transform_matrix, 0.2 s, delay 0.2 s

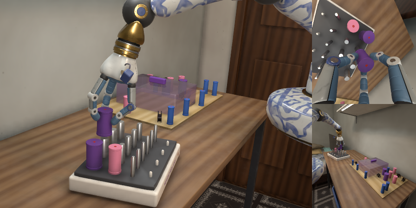R 507 536 153, 16 25 -95, 96 20 22, 33, tips 0 -24 147, 21 12 146, -22 12 146. Base. Camera 36 1164 445, 45 -84 -31, -87 -49 6
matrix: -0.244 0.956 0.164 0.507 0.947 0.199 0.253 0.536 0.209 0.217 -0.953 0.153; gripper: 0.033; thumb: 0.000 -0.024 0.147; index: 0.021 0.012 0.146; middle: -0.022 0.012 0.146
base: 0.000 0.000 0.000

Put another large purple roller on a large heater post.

matrix: -0.244 0.956 0.165 0.507 0.946 0.198 0.255 0.537 0.211 0.219 -0.953 0.122; gripper: 0.018; thumb: 0.000 -0.015 0.143; index: 0.011 0.006 0.142; middle: -0.012 0.006 0.142
